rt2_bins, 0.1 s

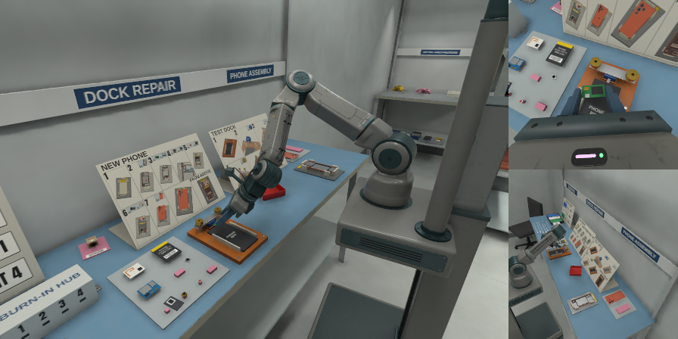R 516 322 90, 63 21 -75, 32 -95 0, 45. Camera 46 947 614, 44 -80 -42, -88 -48 -1

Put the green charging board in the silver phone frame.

0 126 109 128 127 132 137 174
